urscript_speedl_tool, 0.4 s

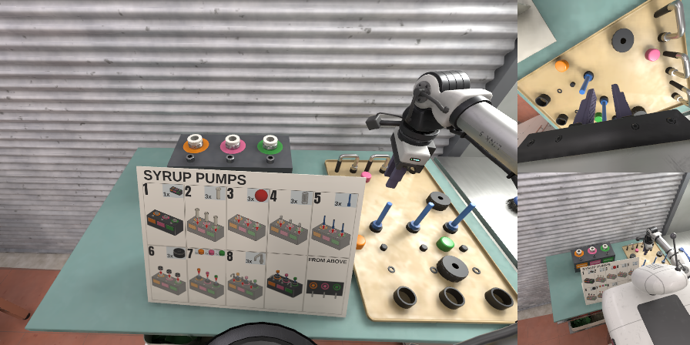R 323 415 415, 0 100 1, 27 -1 96, 28. Base. Camera 566, 0 69 72, 100 0 0

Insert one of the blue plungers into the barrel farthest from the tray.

speedl(in_tool([-0.205, -0.045, 0.025, 0.01, 0.00, 0.00]), a=5)
rq_move(190)
set_base([0.000, 0.000, 0.000])
